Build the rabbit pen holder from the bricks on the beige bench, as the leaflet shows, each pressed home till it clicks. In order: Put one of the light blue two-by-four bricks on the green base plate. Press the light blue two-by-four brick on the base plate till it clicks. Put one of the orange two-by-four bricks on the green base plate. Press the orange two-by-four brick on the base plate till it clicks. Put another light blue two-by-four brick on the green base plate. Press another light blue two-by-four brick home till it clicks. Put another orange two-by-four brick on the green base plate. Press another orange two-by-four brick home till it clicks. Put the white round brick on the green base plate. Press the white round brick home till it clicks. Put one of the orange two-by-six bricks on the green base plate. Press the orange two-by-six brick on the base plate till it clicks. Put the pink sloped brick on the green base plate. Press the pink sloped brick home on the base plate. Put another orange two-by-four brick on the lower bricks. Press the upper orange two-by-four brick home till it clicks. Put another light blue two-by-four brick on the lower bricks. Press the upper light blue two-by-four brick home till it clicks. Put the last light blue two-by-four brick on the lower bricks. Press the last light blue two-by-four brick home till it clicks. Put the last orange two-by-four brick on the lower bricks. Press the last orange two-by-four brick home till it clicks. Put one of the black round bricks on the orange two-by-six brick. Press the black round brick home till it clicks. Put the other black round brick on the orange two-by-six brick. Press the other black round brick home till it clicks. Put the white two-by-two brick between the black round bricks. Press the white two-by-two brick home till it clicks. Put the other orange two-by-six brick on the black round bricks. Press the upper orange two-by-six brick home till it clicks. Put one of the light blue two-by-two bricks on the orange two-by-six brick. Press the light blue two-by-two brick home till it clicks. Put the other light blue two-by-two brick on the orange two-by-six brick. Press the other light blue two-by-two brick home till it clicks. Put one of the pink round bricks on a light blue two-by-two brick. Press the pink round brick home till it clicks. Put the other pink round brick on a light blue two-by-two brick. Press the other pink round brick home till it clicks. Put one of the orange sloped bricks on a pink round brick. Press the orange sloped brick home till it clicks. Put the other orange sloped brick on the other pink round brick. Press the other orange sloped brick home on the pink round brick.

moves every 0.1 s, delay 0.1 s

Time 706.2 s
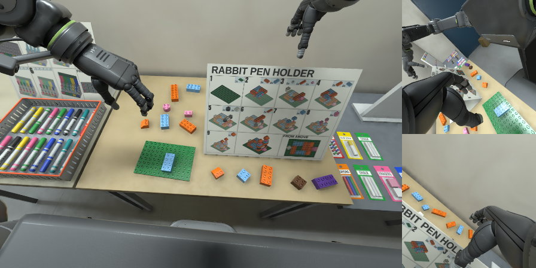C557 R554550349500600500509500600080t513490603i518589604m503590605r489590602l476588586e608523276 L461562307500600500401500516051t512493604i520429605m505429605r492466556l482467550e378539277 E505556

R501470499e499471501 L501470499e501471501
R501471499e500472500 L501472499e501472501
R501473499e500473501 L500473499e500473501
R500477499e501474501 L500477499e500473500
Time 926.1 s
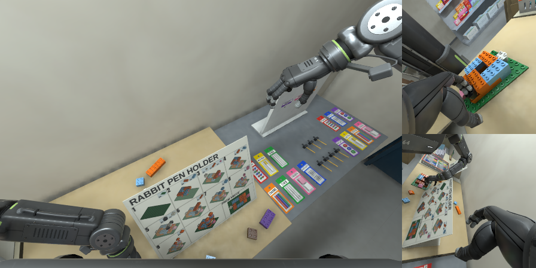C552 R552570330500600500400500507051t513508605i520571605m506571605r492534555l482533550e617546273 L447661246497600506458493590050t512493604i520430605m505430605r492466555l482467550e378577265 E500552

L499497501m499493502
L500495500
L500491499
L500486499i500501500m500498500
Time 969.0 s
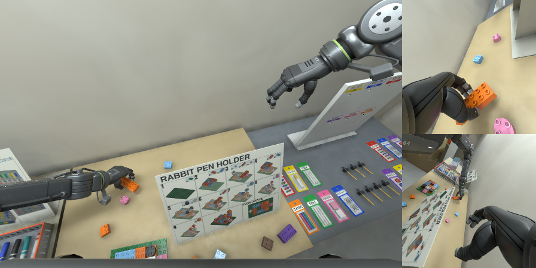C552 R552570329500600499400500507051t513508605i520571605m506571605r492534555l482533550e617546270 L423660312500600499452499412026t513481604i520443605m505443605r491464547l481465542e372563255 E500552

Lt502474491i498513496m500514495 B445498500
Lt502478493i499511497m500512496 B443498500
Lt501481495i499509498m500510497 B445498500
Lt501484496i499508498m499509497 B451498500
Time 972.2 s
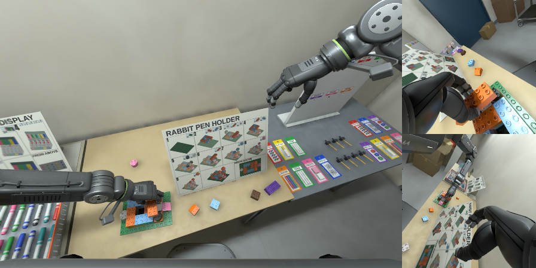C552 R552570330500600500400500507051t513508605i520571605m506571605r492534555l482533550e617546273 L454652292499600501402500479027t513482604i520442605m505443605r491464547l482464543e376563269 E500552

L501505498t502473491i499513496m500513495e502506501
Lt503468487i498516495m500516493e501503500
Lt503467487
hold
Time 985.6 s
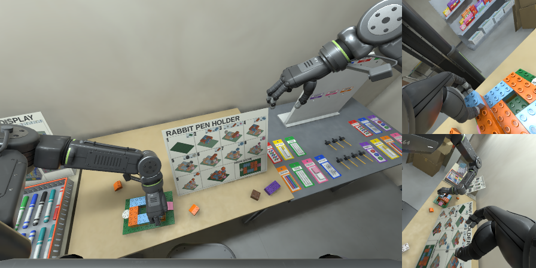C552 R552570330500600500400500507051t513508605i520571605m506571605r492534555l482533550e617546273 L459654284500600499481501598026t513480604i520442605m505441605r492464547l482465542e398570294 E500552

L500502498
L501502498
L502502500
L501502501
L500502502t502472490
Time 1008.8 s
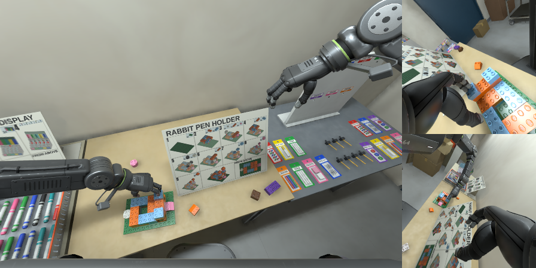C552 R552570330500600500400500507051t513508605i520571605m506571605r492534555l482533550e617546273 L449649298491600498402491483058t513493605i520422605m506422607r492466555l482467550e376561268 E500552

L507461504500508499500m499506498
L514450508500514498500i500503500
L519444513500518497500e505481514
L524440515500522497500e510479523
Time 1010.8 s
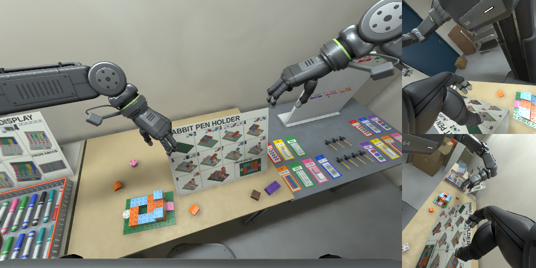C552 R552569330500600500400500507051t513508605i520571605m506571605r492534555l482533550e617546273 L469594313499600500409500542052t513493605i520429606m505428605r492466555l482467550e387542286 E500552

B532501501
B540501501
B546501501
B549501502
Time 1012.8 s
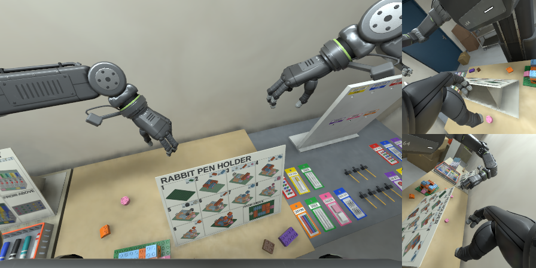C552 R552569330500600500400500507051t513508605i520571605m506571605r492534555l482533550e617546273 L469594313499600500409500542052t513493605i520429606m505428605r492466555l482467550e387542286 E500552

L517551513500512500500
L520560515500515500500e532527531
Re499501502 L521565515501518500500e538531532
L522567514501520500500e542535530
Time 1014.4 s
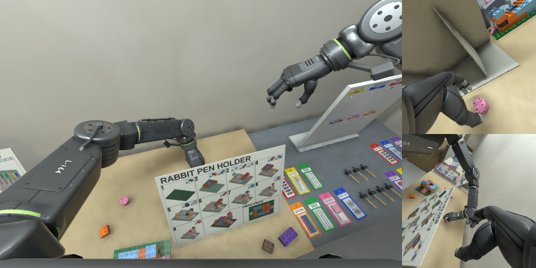C552 R552569330500600500400500507051t513508605i520571605m506571605r492534555l482533550e617546273 L490662328500600500451500587052t513493605i520429606m505428605r492466555l482467550e435581306 E500552

hold
hold
L499504500
L498509500500501499500t500499500i500502500m500503501
L498515500t500493500i500507500m500508501
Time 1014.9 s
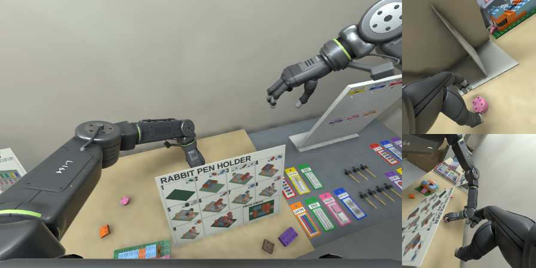C552 R552569330500600500400500507051t513508605i520571605m506571605r492534555l482533550e617546273 L490663328500600500451500587051t513493605i520429606m505429605r492466555l482467550e435581306 E500552

L498517500t500489500i500511500m500512500
L499516499t500489500i500512500m500512500
L500511499t500491500i500506500m500506500
L499506499t500496500i500504500m500504500
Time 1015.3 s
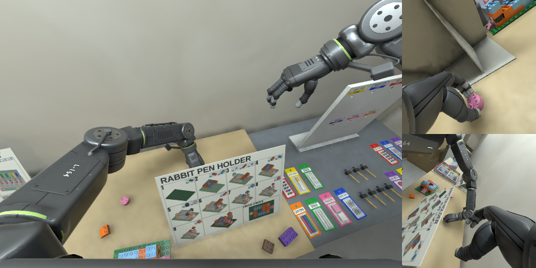C552 R552569330500600500400500507051t513508605i520571605m506571605r492534555l482533550e617546273 L489668328500600500452500588028t513482605i520441606m505441606r492466555l482467550e438585304 E500552

Lt500494498i500505498m500504498
Lt502478493i499513496m500512495r500500498l501500498
Lt504466486i498518494m500517493
Lr500500497l501500498
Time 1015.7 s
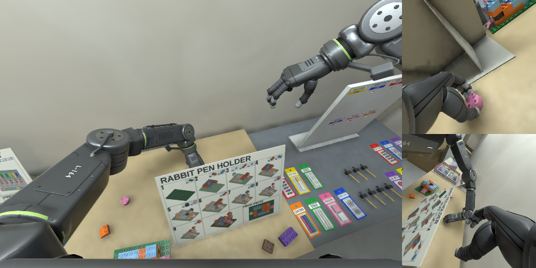C552 R552569330500600500400500507051t513508605i520571605m506571605r492534555l482533550e617546273 L489670328500600500452500587025t513480604i521443605m505444605r492466554l482467549e439586304 E500552

Ll501500498
Lt504470488i497516495m499514494r500500498
Lt503476491i497513496m499512495r500500498l500500498
L499491498t502485496i498509498m499508497r500500498l500500498
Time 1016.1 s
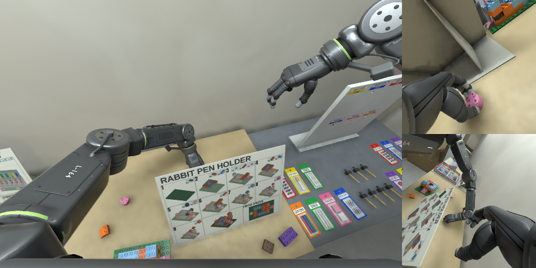C552 R552569330500600500400500507051t513508605i520571605m506571605r492534555l482533550e617546273 L489670328500600500452500587024t513480604i521443605m506444605r492467552l483467547e439586304 E500552

L500475498500498500500t502489497i498507498m499505498r500500498
L500457499500495500500t501491498i499506499m500504499r500500498l500500498e475472509
L499442499500492500500t501493499i499505499m500503499r500499498e468463510
L498434498500489500500t501487497i499507498m500505498l500499499e465459508
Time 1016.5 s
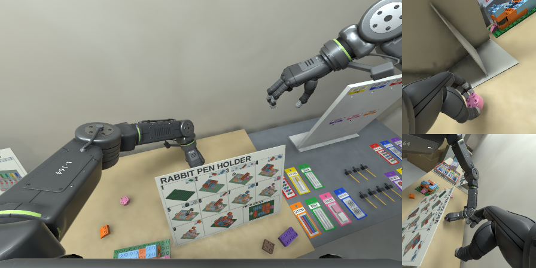C552 R552569330500600500400500507051t513508605i520571605m506571605r492534555l482533550e617546273 L489661328500600501449500586026t513481604i520442605m505443605r492467549l482467544e435582305 E500552

L498430497499487500500t502478494i498511497m500509497e466459505
L498430495499486500500t503472490i498514496m500512495r500499499e467460501
L497430493499485500500t503470489i498515495m500513495l500499499e466460497
L496430489499484500500t503472490e466461494
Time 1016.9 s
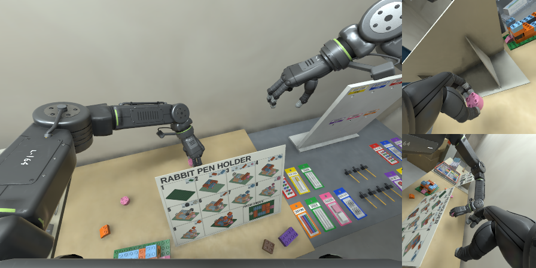C552 R552569330500600500400500507051t513508605i520571605m506571605r492534555l482533550e617546273 L489639328500600501437499578024t514480604i520443605m505444605r492465548l482466544e423568307 E500552

L495431485499484500500t502473490m499512495r499499499e468461492
L493431482499484500500t502477492i498513496m499510496e468461489
L492432478499484499500t501481494i498511497m500508497e468462485
L491434475499485499500t501484496i498509498m501507498e470463483
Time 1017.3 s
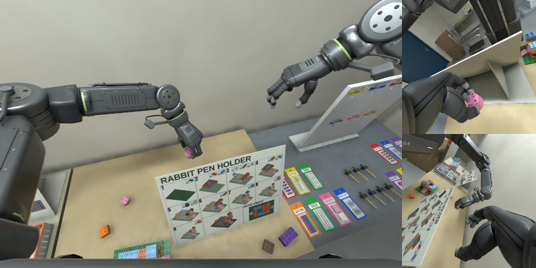C552 R552569330500600500400500507051t513508605i520571605m506571605r492534555l482533550e617546273 L488616324500600501424499565024t513480604i520443605m504444605r491464547l482465543e412555305 E500552

L490435472499485500500t501486497i499508498m500506498r500499500
L490437472498486500500t501487497m500505498
L490439472498487500500t501488497i499507498
L491447475499489500500t501486497i498508498m500506498e481473480
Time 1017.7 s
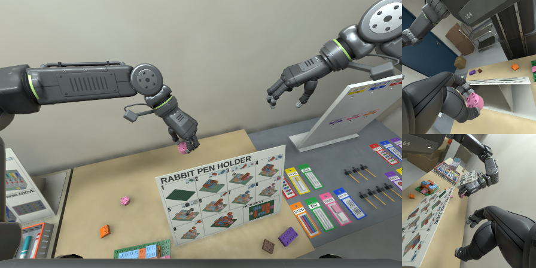C552 R552570330500600500400500507051t513508605i520571605m506571605r492534555l482533550e617546273 L485595315500600501414499552025t513481604i520443605m505444605r491464547l482465543e402543299 E500552

L493458480499492500500t502480494i498511497m500509497
L495472486499495500500t502475492i498513496m500511496
L497485492t502474491i498514496
Lt502473491i498515496m500512496
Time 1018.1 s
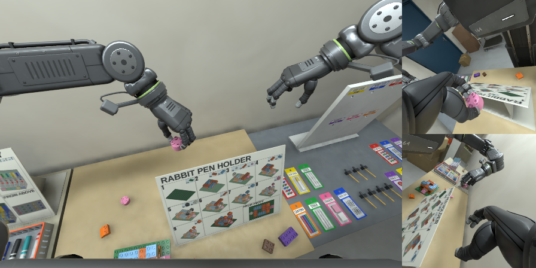C552 R552570330500600500400500507051t513508605i520571605m506571605r492534555l482533550e617546273 L483582309500600501410499544024t513480604i520443605m505444605r491464547l482465543e396535293 E500552

Lt502474491
Lt502476492
Lt502480495i499512497m499509497
Lt501487497i499508498m500506498l500499500
Lt501490498i499506498m500504498 B493502500
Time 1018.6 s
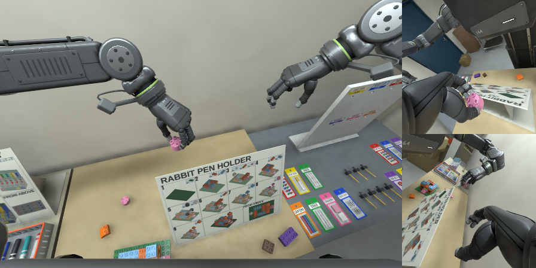C552 R552570330500600500400500507051t513508605i520571605m506571605r492534555l482533550e617546273 L483581309500600500410500543024t513481604i521443606m505444605r491464547l482465543e395534292 E500552

Lt501493499i499505499m500503499 B480506500
Lt501494499i499504499m500502499r500501501l501501501 B467510500
Lt501488498i499506499m500504499 B456513500
Lt501482496i498509498m500507498 B448516500
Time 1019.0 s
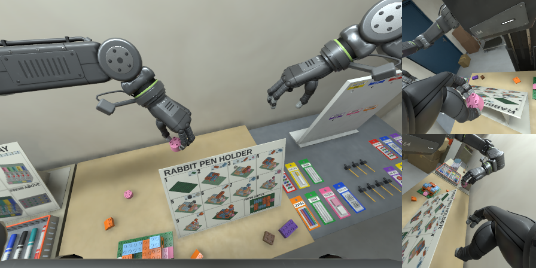C552 R552570328499600500400500507051t513508605i520571605m506571605r492534555l482533550e617546272 L482581308499600500410500543026t513482605i520443606m505444605r491464548l482465543e395534292 E500552

Lt502480494i498511497m500508497 B443517500
Lt501482495r500499499l500499499 B443517499
Lt501485496i499510497m500507497 B446516499
Lt501486497 B453514500
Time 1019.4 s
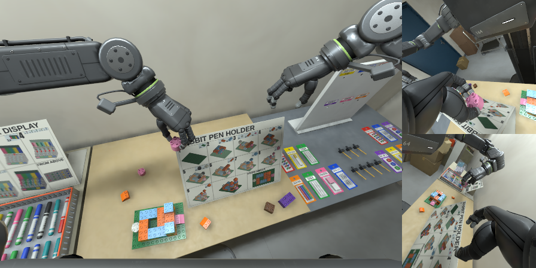C552 R552569330500600500400500507051t513508605i520571605m506571605r492534555l482533550e618546277 L483581309500600500410500543025t513481604i520443606m505444605r491464548l482465543e396535296 E500552

Li499509498m500506498 B463511500
Lt501483496m500506498 B476508500
B489504500
hold
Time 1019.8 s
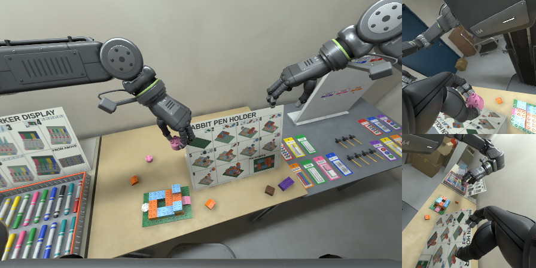C551 R552569331500600500400500507051t513508605i520571605m506571605r492534555l482533550e617547276 L483581310500600500410500543025t513481605i521443606m505444605r491464547l482465543e396535295 E500552

Lt502485496
Lt502486497i498508498
Lt502487497m500505498
Lt501487497
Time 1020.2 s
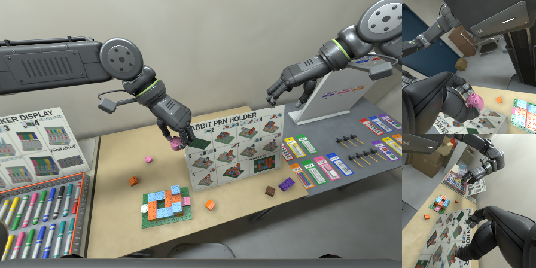C552 R552570330500600500400500507051t513508605i520571605m506571605r492534555l482533550e616546272 L483582309500600500410500543025t514481605i520443606m505444605r491464547l482465543e395534291 E500552

hold
Lt501486497
Lt501485496m500506498
Li499509497
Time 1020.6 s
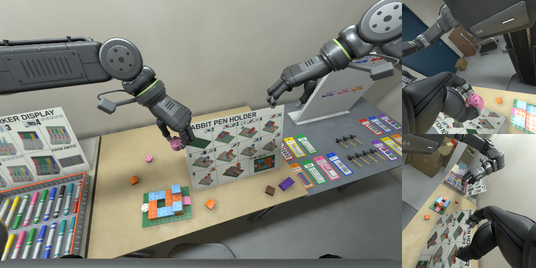C552 R552569330500600500400500507051t513508605i520571605m506571605r492534555l482533550e617546273 L483581309500600500410500543025t514481605i520443606m505444605r491464547l482465543e395535292 E500552

hold
Lt501484496
R499499498 Lt501479494i498511497m500508497
L499501498t502477493i498513497m500510497
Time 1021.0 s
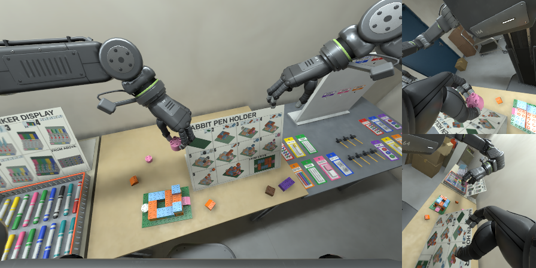C552 R552570330500600500400500507051t513508605i520571605m506571605r492534555l482533550e617546273 L483581309500600500410500543025t513481604i520443605m505444605r491464547l482465543e395534292 E500552

L498513495500497500500
L496528489500493500500i498513496
L494544483500488500500t502480495i498512497m499508497
L492554479500484500500t501484496i499510497m499507497e486516490
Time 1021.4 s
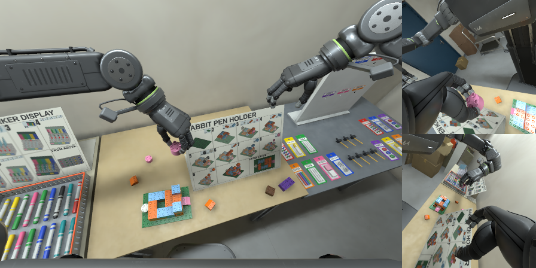C552 R552570330500600500400500507051t513508605i520571605m506571605r492534555l482533550e617546273 L482587307499600500408499539024t513481604i520443606m506444606r491464547l482465543e394536291 E500552

L491559477500482500500t501487497i499508498m500505498e485516489
L491561476500480499500t501490498i499506498m500503499e488518490
L492562476501480499500t501492498m500502499e489521492
L492562475501479499500t501491498m500503499e492524494
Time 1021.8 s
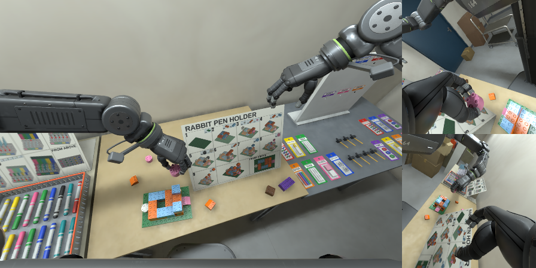C552 R552569330500600500400500507051t513508605i520571605m506571605r492534555l482533550e617546273 L480607301499600500402499519025t513482605i520443606m505444605r491464547l482465543e390541288 E500552

L492561475500480499500t501486497i499508498m500505498e493532495
L493561476500481499500t502479494i498511497m500508497
L493560478500482500500t502474492i498514496m500511496
L494557481501484500500
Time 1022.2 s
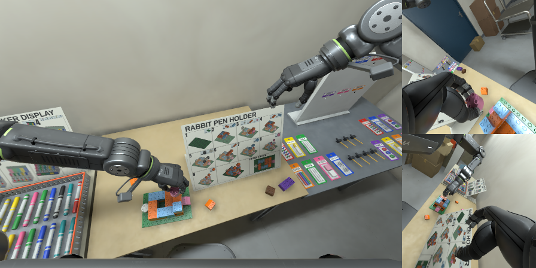C552 R552570330500600500400500507051t513508605i520571605m506571605r492534555l482533550e617546273 L477627293500600499400500496025t513481604i520443605m505444605r491464547l482465543e387551286 E500552

L495547487501488500500
L497536492501492500500t502478493i498513496m500509496
L498523497t502481495i498511497m500508497
L499513498t502484496i498510497m500506498
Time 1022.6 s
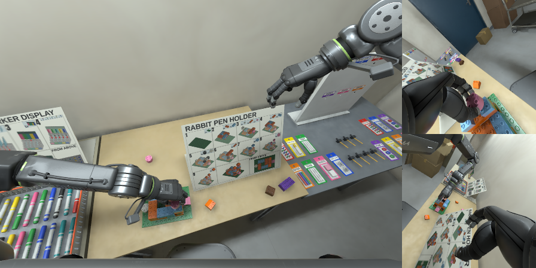C552 R552569330500600500400500507051t513508605i520571605m506571605r492534555l482533550e617546273 L476642289500600500401500483024t513481604i520443605m505444605r491464547l482465543e386566282 E500552

L500506500t501487497i499508498m500505499
Lt501489498i499507498m500504499
Lt501490498m500504499
Lt501489497
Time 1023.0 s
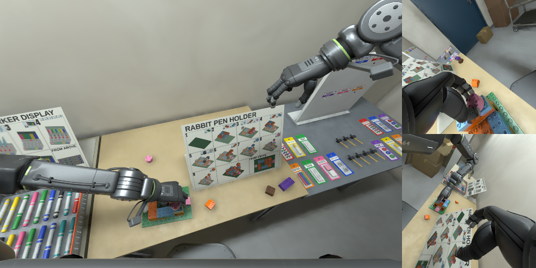C552 R552570330500600500400500507051t513508605i520571605m506571605r492534555l482533550e617546273 L476645289500600500402500483025t513482605i520443605m505444606r491464547l482465543e386569281 E500552

Lt501485497i499508498m500505498
Lt502482496i499510498m500507498
L500501499501501500500t502478494i498512497m500509497
L501505499501502499500t502479494
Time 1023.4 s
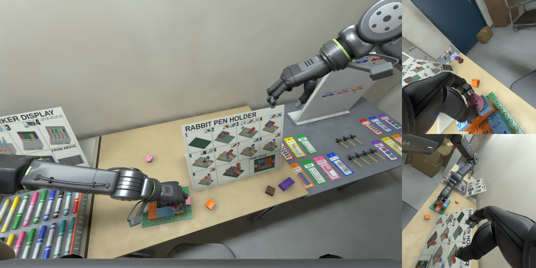C552 R552570330500600500400500507051t513508605i520571605m506571605r492534555l482533550e617546273 L476645289500600500402500483025t513481605i521443606m505444606r491464547l482465543e386569281 E500552

L501506499502503498500t501483496i498511497m499508497
L501506499t501486496i499509497m499506497
L501504499t501487497i499508498m500505498
L500504499t501489498i499507498m500504499
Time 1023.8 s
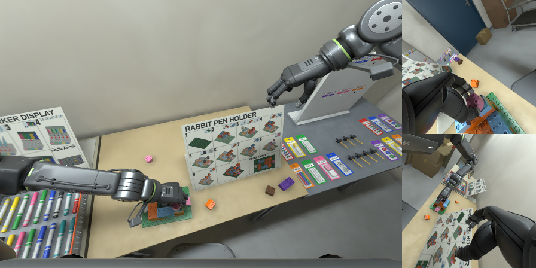C552 R552570330500600500400500507051t513508605i520571605m506571605r492534555l482533550e617546273 L476647289502600502401502485025t513481605i520443605m505445605r491464547l482465543e386570281 E500552

L500504499t501485497i498509498m500505499
Lt502483496m500506498
L500502499
Lt502485497
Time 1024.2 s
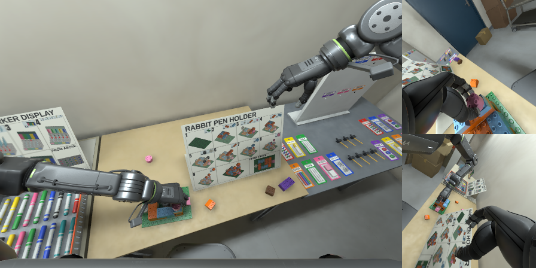C552 R552570330500600500400500507051t513508605i520571605m506571605r492534555l482533550e617546273 L477648289502600502401502485025t513481605i520443606m505444606r491464547l482465543e386571281 E500552

Lt502486497i499508498m500505498
Lt501487497
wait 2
L500500499t501493499i499504499m500502499
Lt500499500i500501500m500501500
Lt500501500i500499500m500499500
L499499499t500501500i500498500m500498500
L499498499t500502500i500498500m500498500
L499495499t500502500i500497500m500497500
L500489498t500505500i500494500m500493500r500500501l500501501
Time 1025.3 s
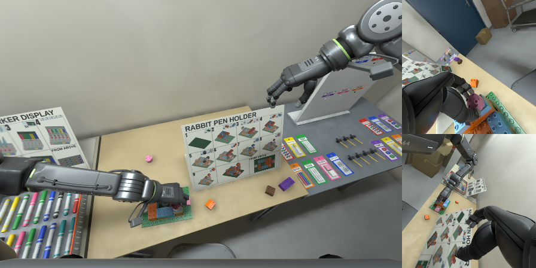C552 R552570330500600500400500507051t513508605i520571605m506571605r492534555l482533550e617546273 L476648289502600502401502485030t513484605i520440606m505442606r491464547l482465543e386571281 E500552

L498484498500500501500t500500499i500498500m500496500r500502505l500502504
L490484497499500504500t500504500i500494500m500493500r500501503l500501503
L482488495498499507500t500506500i500492500m500492500r500501505l501501504
L478493495497499508500r500501504l501501503
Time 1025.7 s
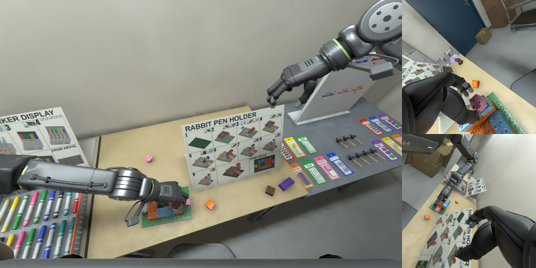C552 R552570330500600500400500507051t513508605i520571605m506571605r492534555l482533550e617546273 L475643289499600501401500485041t513488604i520434606m505434606r492465551l482466546e385568281 E500552

L480498495497498508500l501501503
L487502497
L493506498r500500501l500500501
L497508498
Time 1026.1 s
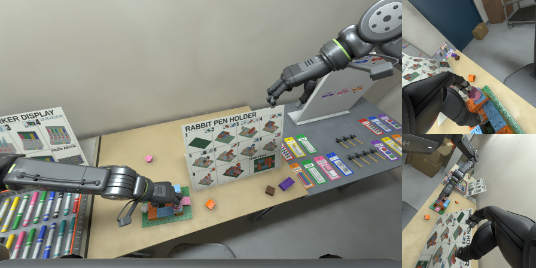C552 R552569330500600500400500507051t513508605i520571605m506571605r492534555l482533550e617546273 L469642288492600499402492484051t513492605i520429606m505429606r492466555l482467549e383564279 E500552

L499509498e503503503
L500509499e504502505
L500510499i500500499
L499511499
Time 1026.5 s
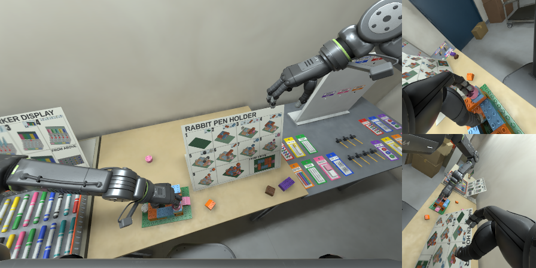C552 R552570330500600500400500507051t513508605i520571605m506571605r492534555l482533550e617546273 L468645288492600498402492483050t513493605i520430606m505430605r492466555l482467550e383565280 E500552

L499511499m501498501
L498510499
L498509499i500497501m501496502
hold
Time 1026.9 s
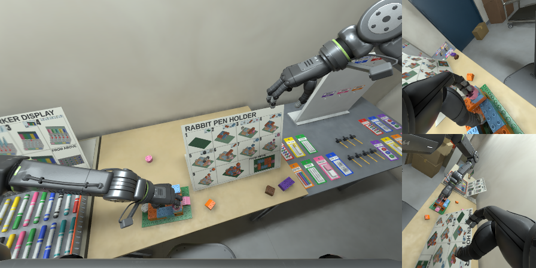C552 R552570330500600500400500507051t513508605i520571605m506571605r492534555l482533550e617546274 L469646288493600499402493484049t513493605i520431605m505431604r492466555l482467550e383566280 E500552

Li500496501m501495502
hold
Li500495501m501494503
L498507499
L497504499i500494500m501493503
L497501499m501493502
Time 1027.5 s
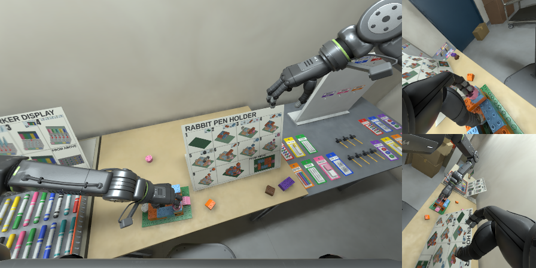C552 R552570330500600500400500507051t513508605i520571605m506571605r492534555l482533550e617546274 L469646288494600499402494483049t513493605i520431606m505431605r492466555l482467550e383566280 E500552

L497499498m501493502
L498497498i500496500
L499495498
L500490498
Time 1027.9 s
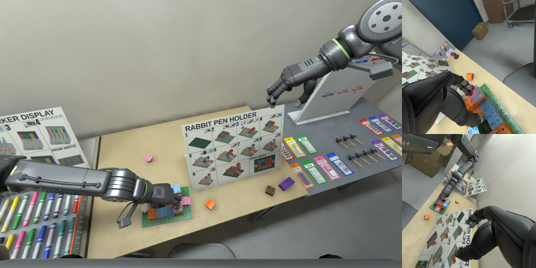C552 R552569330500600500400500507051t513508605i520571605m506571605r492534555l482533550e617546273 L468645288492600499402492483054t513493605i520426605m506426606r492466555l482467550e383565279 E500552

L500485499i500503500
L497481504m500503499
L491480514500499500500i500503500m499505499
L484486527500497499500m499504499
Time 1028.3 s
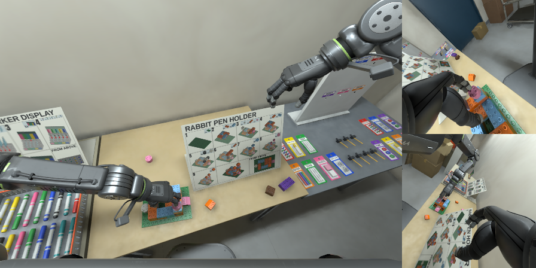C552 R552569330500600500400500507051t513508605i520571605m506571605r492534555l482533550e617546273 L467640288491600498402491483053t513493605i520428605m506426606r492466555l482467550e382562279 E500552

L477497541501496498500e493489491
L472507550501494498500
L469514555501494498500e498503496
L467517556501493498500
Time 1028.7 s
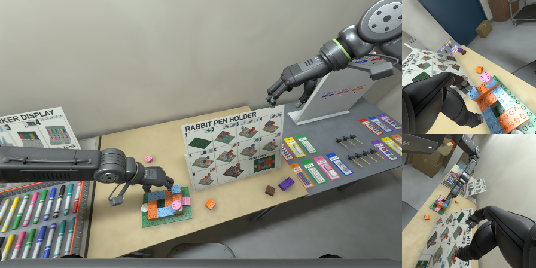C552 R552569330500600500400500507051t513508605i520571605m506571605r492534555l482533550e617546273 L460640302493600498403493479052t513493605i520428605m505428606r492466555l482467550e380558276 E500552

L467519556501493497500
L467519556502493497500
L468519556502493497500
L468520555502493498500
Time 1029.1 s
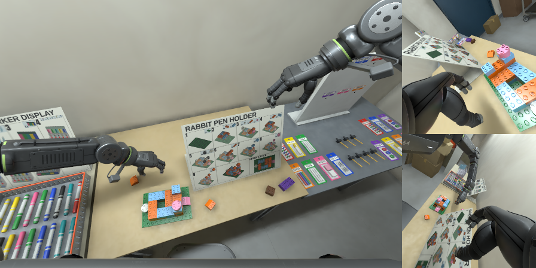C552 R552570330500600500400500507051t513508605i520571605m506571605r492534555l482533550e617546273 L450646320496600498404496472052t513493605i520429605m505428606r492466555l482467550e381560277 E500552

L468521555502493498500
L470524552502493498500
L473528547502494498500
L479529536501495499500
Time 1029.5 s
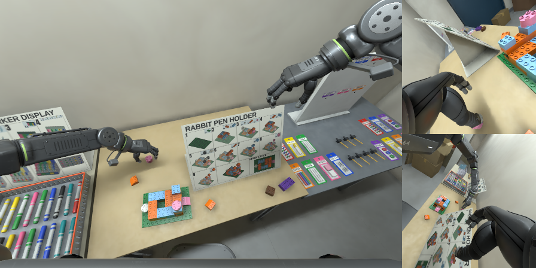C552 R552570330500600500400500507051t513508605i520571605m506571605r492534555l482533550e617546273 L440653339499600499407499464052t513493605i520429605m505428606r492466555l482467550e384567280 E500552

L487528521
L494522509501498500500
hold
hold
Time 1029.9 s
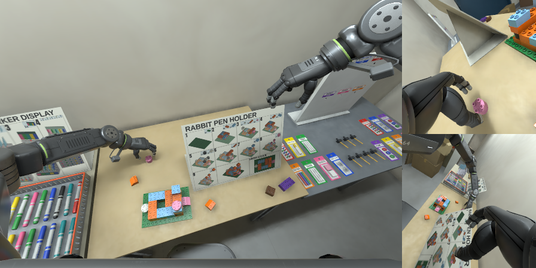C552 R552570330500600500400500507051t513508605i520571605m506571605r492534555l482533550e617546273 L435662346500600499408500461052t513493605i520429605m505428606r492466555l482467550e390575283 E500552

hold
hold
hold
L500505501500501500500e506502506
L500510502t500498500i500503500m500503500e509506507
